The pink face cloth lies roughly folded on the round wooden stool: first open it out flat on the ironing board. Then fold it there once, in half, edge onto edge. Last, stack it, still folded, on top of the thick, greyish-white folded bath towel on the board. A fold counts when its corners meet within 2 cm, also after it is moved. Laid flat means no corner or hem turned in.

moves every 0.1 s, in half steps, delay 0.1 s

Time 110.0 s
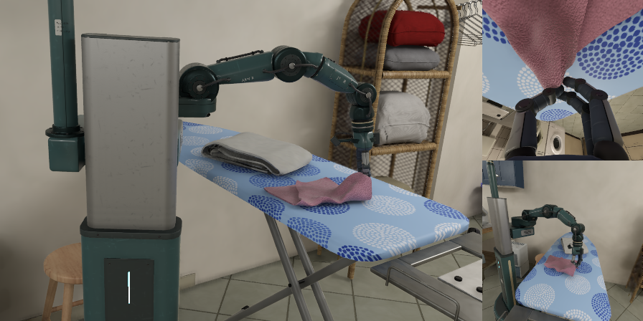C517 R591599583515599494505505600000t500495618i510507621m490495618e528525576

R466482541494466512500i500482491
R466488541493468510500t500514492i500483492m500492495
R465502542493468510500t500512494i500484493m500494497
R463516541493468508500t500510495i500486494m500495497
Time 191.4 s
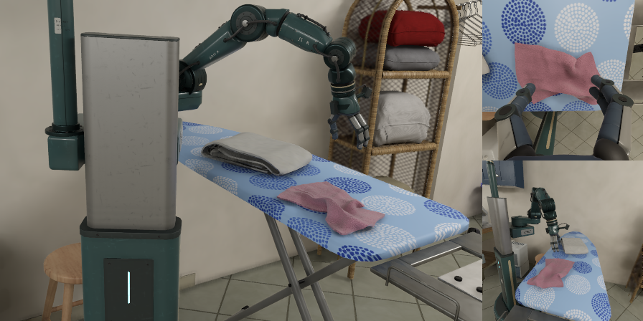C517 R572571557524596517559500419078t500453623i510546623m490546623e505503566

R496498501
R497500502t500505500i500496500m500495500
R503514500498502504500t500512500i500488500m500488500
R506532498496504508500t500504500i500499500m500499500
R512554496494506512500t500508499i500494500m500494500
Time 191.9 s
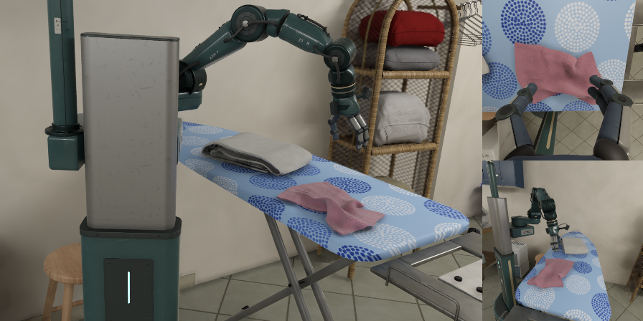C517 R572574557522596516558500418065t500460623i510540623m490539623e508505565

R516574495489508516500t500497500
R521592494487510520500t500505500m500495500
R522600493489510521500t500501500i500496500m500496500
R520590493489508519500t500503500i500497500
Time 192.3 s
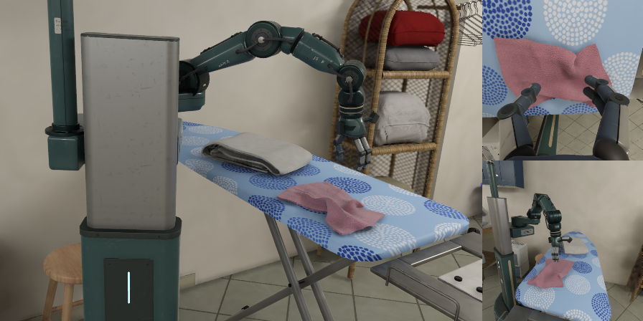C517 R576589556511599509553502415061t500461623i510537623m490536623e516514564

R514572495491508515500t500502500
R506554498t500511498i500492499m500491499
R501540502497502502500t500502500i500499500m500499500
R500532503t500499500m500501500
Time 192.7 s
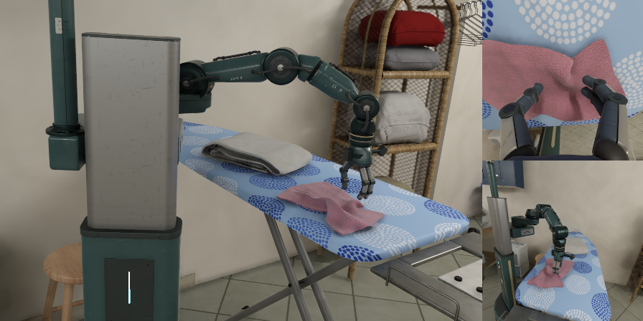C517 R579607554500600502548502412047t500469622i510531623m490530623e526530562

R500532500498500501500
R500532500
R497526500
R496514501m500501500
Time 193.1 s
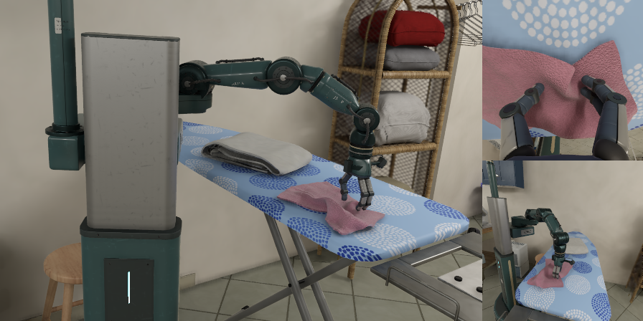C517 R580614554499600501548502412052t500466622i510533623m490533623e528535562

R497504502
hold
hold
R497504500t500491500i500509500m500510500
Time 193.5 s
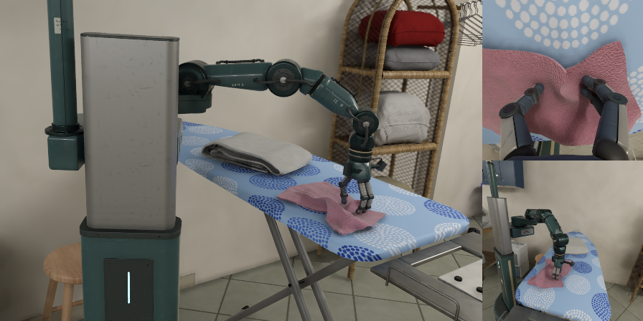C517 R580615554499600501548501412052t500466622i510533623m490533623e528535562

R499504498t500480499i500521500m500521500
R500504497t500469497i500529499m500533498
R499504496t500470495i500533496m500533496
R498504494t500485498i500527493m500528492
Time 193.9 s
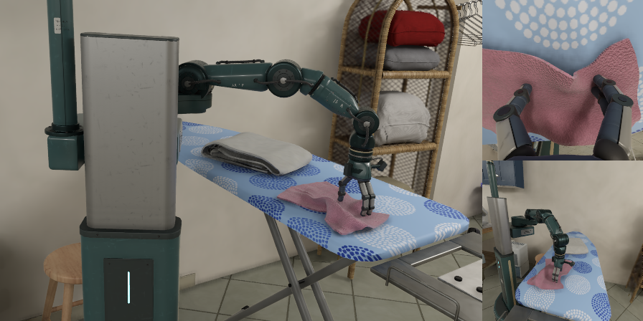C517 R580615554499600501548501412098t500442622i510555623m490555624e528535562

R500502493t500497501i500517493m500517492
Rt500504503i500504499m500508496
R498498497i500492505m500496503
R498498497t500504502i500487506m500488506
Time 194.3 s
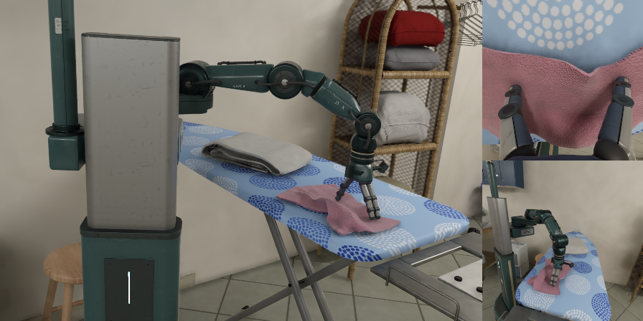C517 R581615552499600501548502412106t500434621i510574618m490576617e529536560

R500498497t500504502i500490505m500487507
R500500497i500491503
R499502498i500493501m500495502
R499502498m500496501
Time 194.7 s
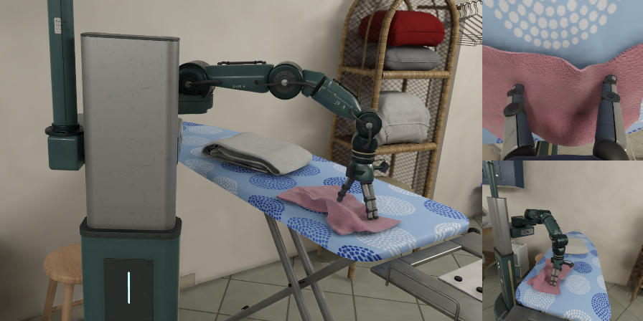C517 R581615551499600501548501412106t500437623i510565623m490565623e529536560

R499504498i500494499m500496501
R499504498i500494499
R499502498t500502500
R499502498
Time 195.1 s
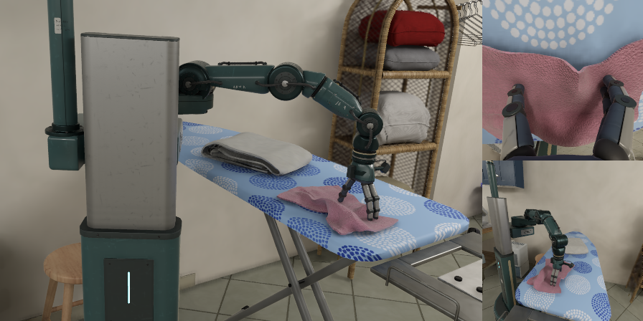C517 R582615551499600501548501412106t500436623i510561622m490562623e529537559

R499502498i500499501
R500502497t500501500
R499502496i500501501
R499502496i500501501
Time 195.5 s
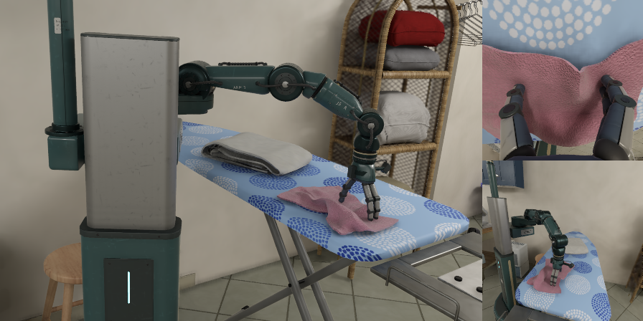C517 R582615550499600501548501412106t500438622i510560622m490561624e529537559

R499502496t500500501i500502501m500501500
Rt500499500
Ri500501501
R497504500i500501501m500501500
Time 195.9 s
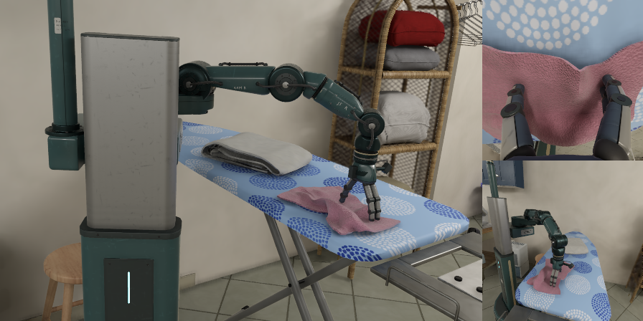C517 R582615550499600501548501412106t500437622i510562623m490562623e529537558

hold
hold
Ri500499500
R497498500
R497484500
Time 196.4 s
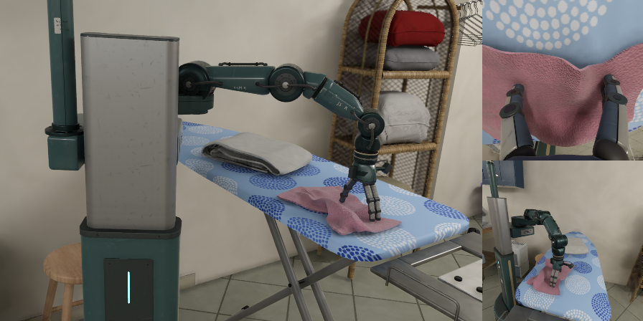C517 R582614549499600501548501412106t500436622i510563623m490563623e530537558

R496466501m500500499
R494448502500500497500
R490438503499498496500e481462512
R482434506504496492500m500501500
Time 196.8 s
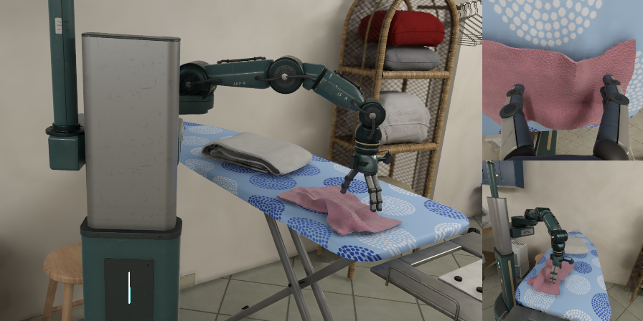C517 R582605549501600501549500413106t500436622i510562624m490562623e527530560

R471428512507494487500
R459418516511492481500
R452414517514490479500
R455420514514490479500m500499500
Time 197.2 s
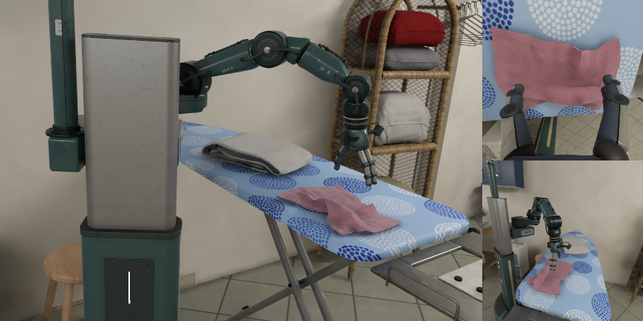C517 R574587553514599510554500416106t500436622i510562624m490563623e514513563

R463434511512490483500
R473454508509492488500
R484472505505496494500
R492488503
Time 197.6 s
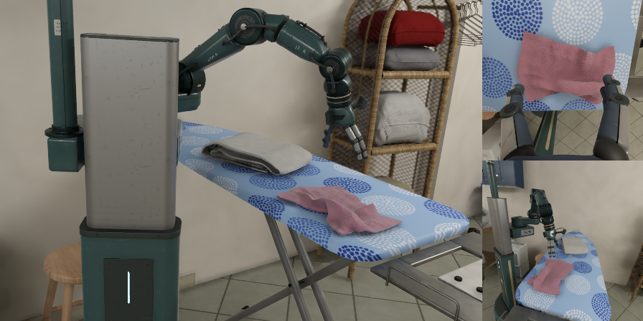C517 R569576555524596517558500419106t500436622i510562623m490562623e504504565

hold
hold
R497498500
R497498500499496498500t500507500i500494500m500493500
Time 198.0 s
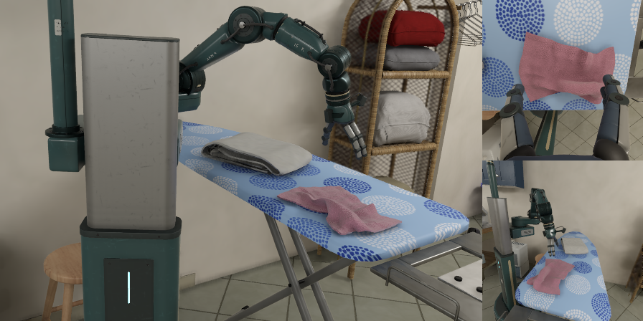C517 R568576555523596517558500419106t500436622i510562623m490562623e504504565

R496502498498488497500t500512500i500488499m500487500
R493504498495478496500t500512500i500489499m500488500
R491506495491464495500t500509500i500490500m500489500
R488508491488450491500t500507500i500489500m500488500
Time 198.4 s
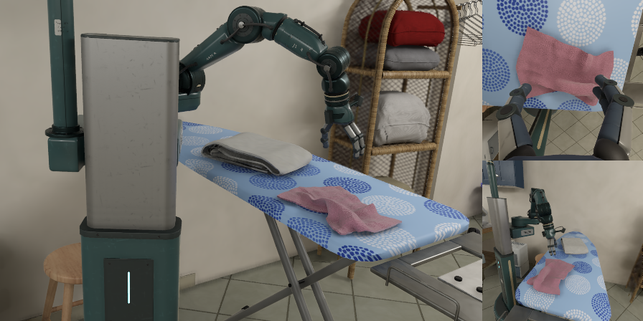C517 R568577554523596517568497427087t500449623i510550623m490550623e504504565

R485512491484438489500t500506500i500488500m500489500
R484514489483430488500t500506500i500496500m500496500
R484514489483428488500t500506500i500496500m500496500
R483512488483428488500t500502500i500499500m500498500
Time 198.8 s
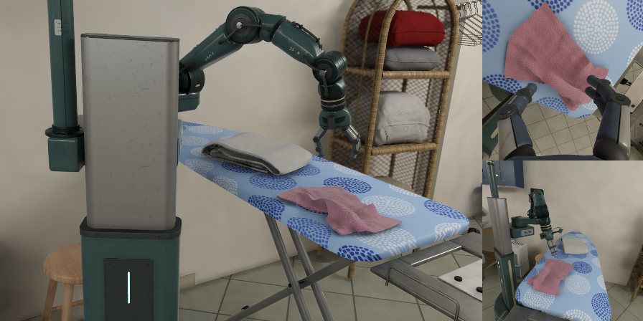C517 R565580551523596517595482475069t500457623i510541623m490540623e502505563

R484512489482426486500t500507500i500489499m500489499
R484514489482426486500t500502500i500498500m500499500
R483514488483426488500i500499500m500499500
R483512488483426488500t500501499i500503500m500504500
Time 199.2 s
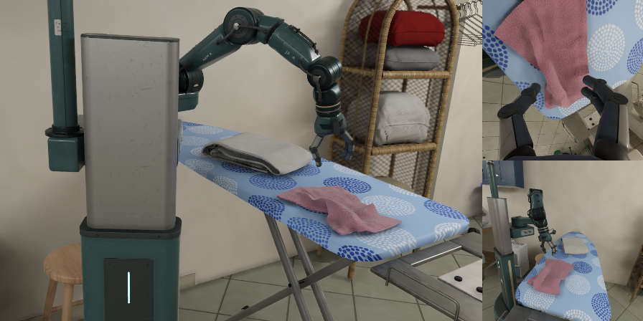C517 R562583549523596517593474525059t500461623i510535623m490534623e501505563

R484512489483426488500
R483514491481426489500e496512498
R483514488483428488500
R484512489483428488500
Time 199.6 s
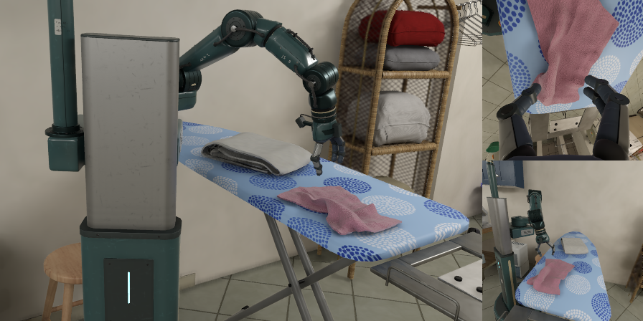C517 R559586547521596517562473574061t500462622i510537623m490537623e500507561

R484514489483426488500
R484514489483426488500
R483512488483426488500
R483512488483426488500
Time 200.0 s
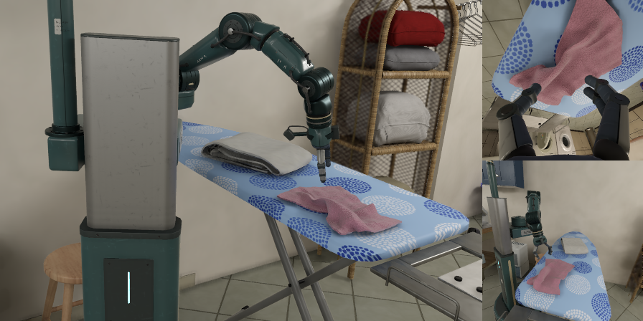C517 R555589544521596517510481598061t500462622i510537623m490537623e499508560

R484514489483426488500
R485512491484432489500
R487510493487440490500
R487508493490450493500
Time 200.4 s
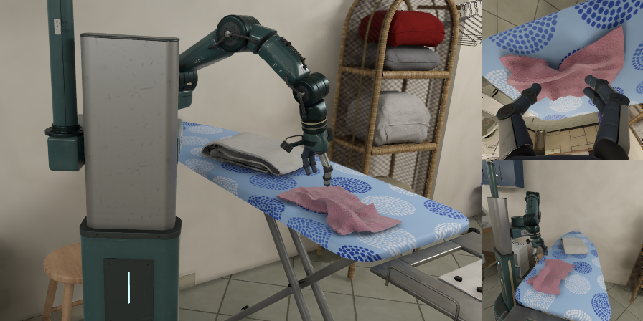C517 R552592541520597516453495588061t500462622i510537623m490537623e498510559

R491506495494466495500
R495504496495478496500e491516502
hold
hold
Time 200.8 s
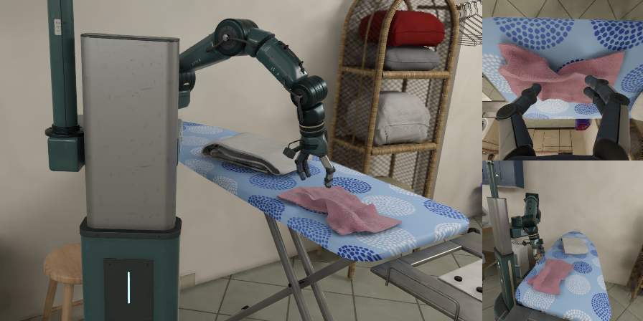C517 R551594540520597516437500578061t500462622i510537623m490537623e497512559

R498498501
hold
hold
R501510502501510502500t500503500i500497500m500497500
R506524501501520504500t500505500
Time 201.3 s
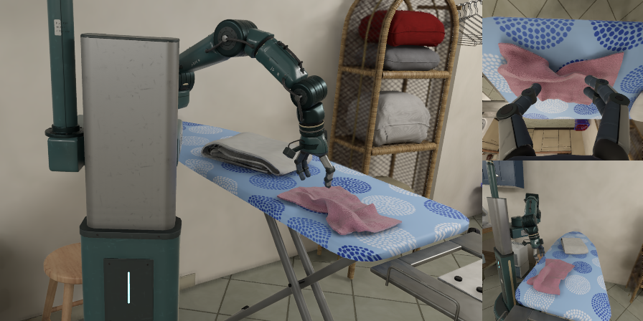C517 R551594540520597516440499580060t500462622i510537623m490537623e497513559

R513540500500532507500t500515498i500489499m500489499
R517552502500542510500t500504500i500497500m500497500
R517552502500538510500t500498500
R514546502500530507500t500494501
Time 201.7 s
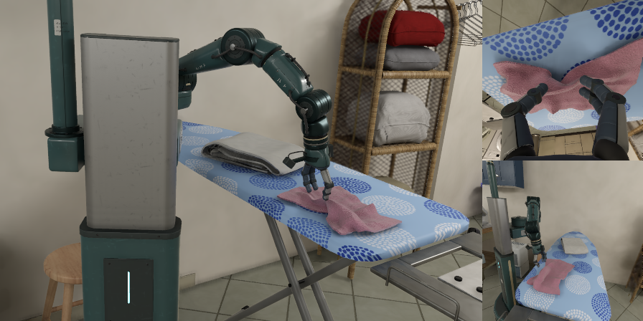C517 R555605540517598511463495593047t500470621i510531623m490531623e503519558

R511538501501518504500
R511532504500508503500i500501500
R510530503m500501500
R508526504499502498500
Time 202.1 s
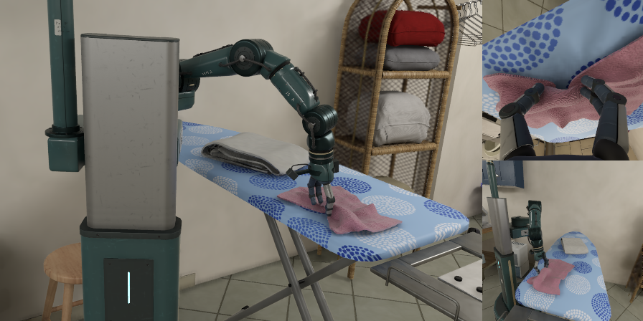C517 R558613541515598510472494596052t500466622i510533623m490532623e507524557

R504514505
R500504503
hold
hold
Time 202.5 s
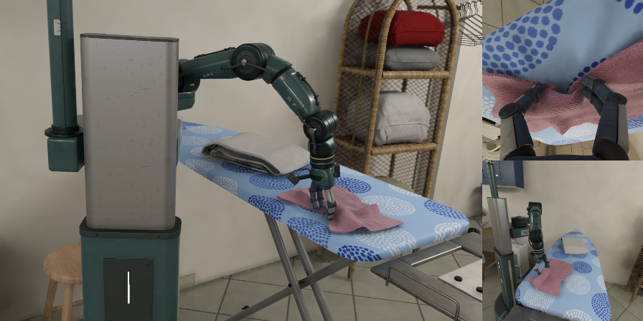C517 R558614541516598510473495596052t500466622i510533623m490533623e508526557

Rm500501501
R498502501500498500500t500496501i500505501m500505501
R498502504500496500500t500485500i500515500m500515500
R496504505500494500500t500474499i500526499m500527499
R495504506500494500500t500464495i500535495m500536495
R493504508500494500500t500472495i500526495m500531493
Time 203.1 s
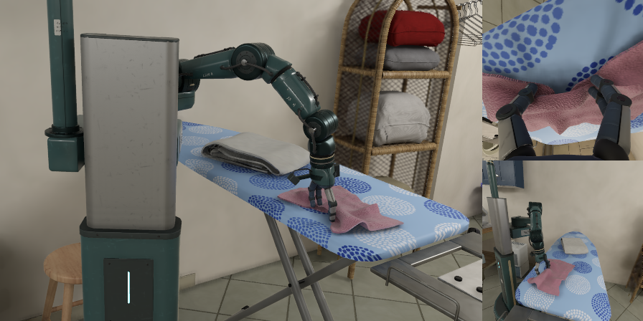C517 R558614542516598510470495595085t500451623i510551624m490550624e508525558

R492504506500494500500t500486496i500508499m500521492
R494502505500494500500t500498499i500496502m500510495
R494500505500494500500t500502501m500496502
R492500506501494502500t500504502i500496502m500489506
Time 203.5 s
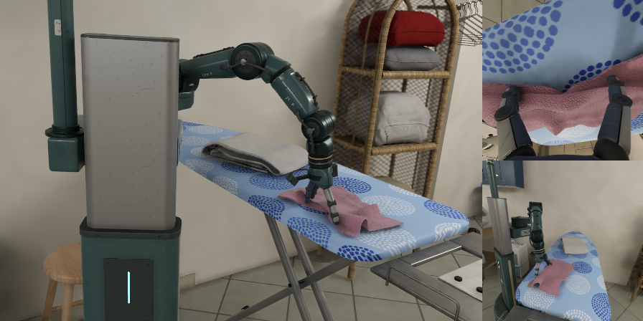C517 R557615543515598510466496594106t500430619i510566622m490576616e507525558

R492498506500494500500t500506503m500488506
R495500506500494500500t500506503
R495500506500494500500t500506503i500499500m500493503
R492500506500494500500t500506503m500493503
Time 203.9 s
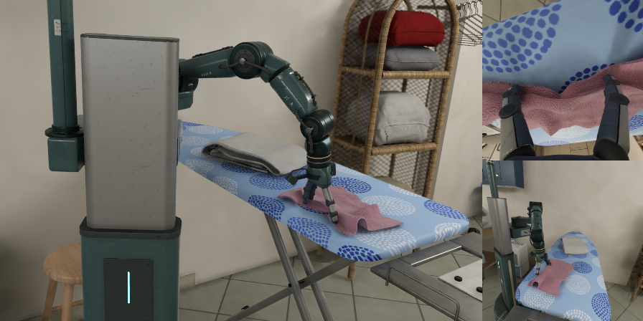C517 R557615544515598510462496592106t500433620i510562624m490567622e507525559

R492502506500494500500t500506503
R493502508500494500500t500506503i500502499m500495502
R493502508501494502500
R492502506501494502500t500506503
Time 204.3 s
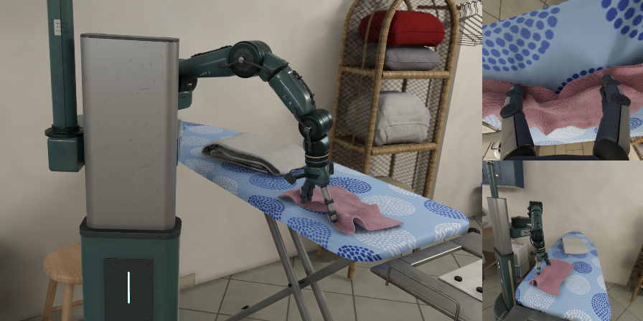C517 R555615545515598510457497590106t500435622i510562623m490561624e506524560

R492502506500494500500i500501500
R492502506500494500500
R490502507501494502500m500500499
R490502507501494502500m500501499
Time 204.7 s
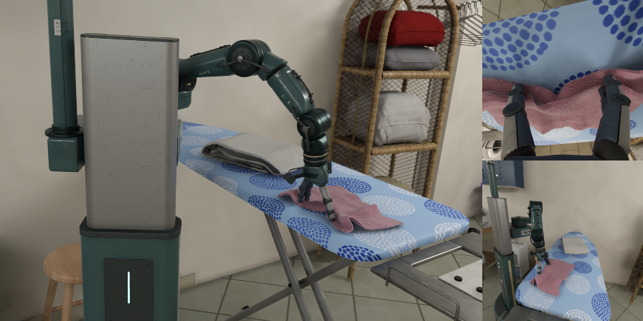C517 R554614546514598510453497588106t500437623i510563623m490560624e505524560

R492504506501494502500
R492504506501494502500m500502499
Rt500505501m500503500
hold
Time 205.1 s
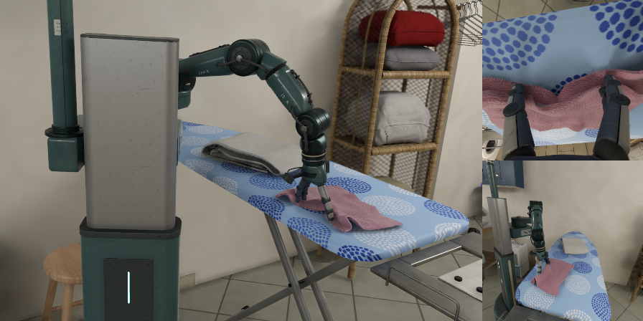C517 R553614546514598511450497587106t500436623i510563623m490561623e505523561

Rm500502500
hold
R497500502t500504501i500497500m500498500
R497488502500500500500t500509503i500493502m500494502
R497472502499500498500t500517505i500487504m500487504
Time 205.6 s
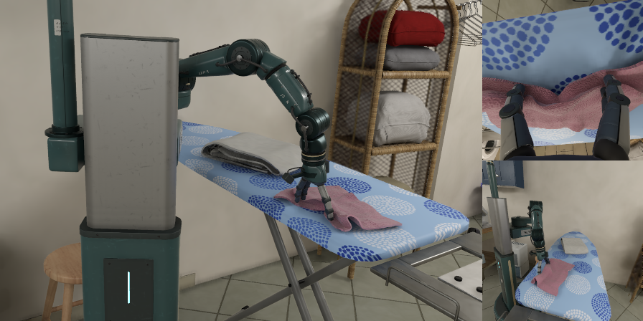C517 R553614546513598511450497587106t500439623i510561623m490561624e504523561

R496454501498500497500t500520504i500484504m500484504
R492442499499500496500t500514502i500489503m500489502
R484436495502498493500t500505500i500495501m500495500
R477436490504494489500t500482495i500512496m500512496
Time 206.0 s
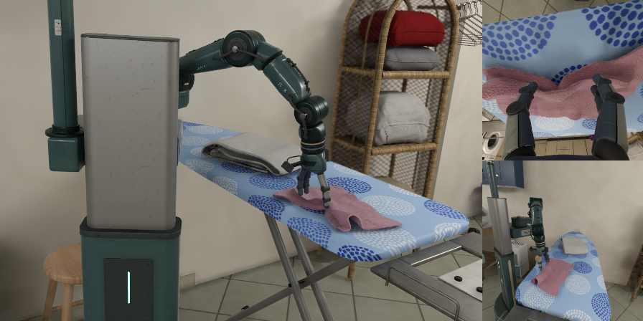C517 R552604546516598510450500586074t500458627i510547627m490547627e499515562

R478448491505496491500
R484464495505498494500
R492482496m500505498
hold
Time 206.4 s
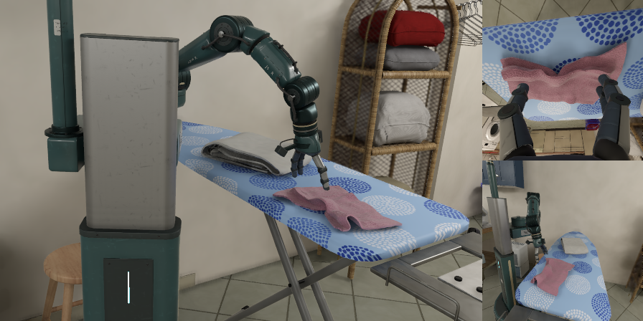C517 R548594545522597514448500585103t500441623i510558624m490558624e493509562

R500500500
hold
R500498503500504500500t500497500i500504500m500503500
R499498508500510503500
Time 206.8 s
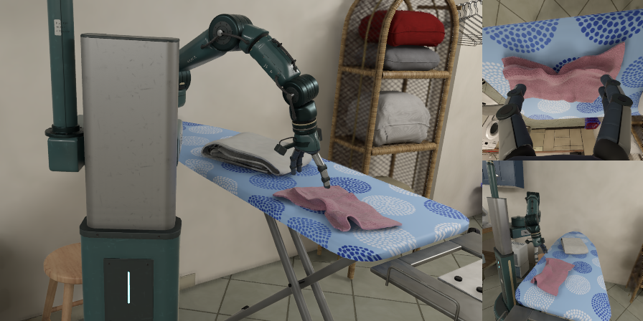C517 R548594545522597514448500585106t500439622i510560623m490560623e493509562

R501500517500520507500i500502500
R502500526501534512500
R504500532503544513500
R506500541502552516500
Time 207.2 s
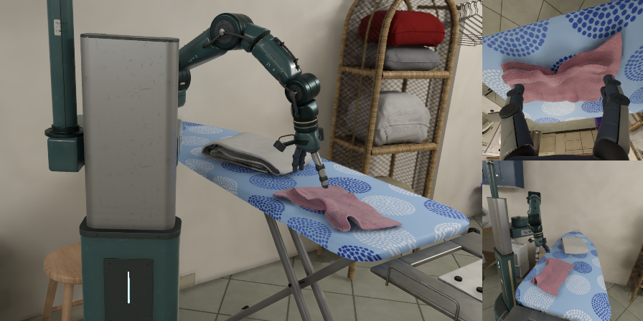C517 R549594549518598510466496594106t500436622i510563623m490563623e495509566

R506498544501558517500
R506498544499562516500
R507498545499562516500
R507500545497562515500
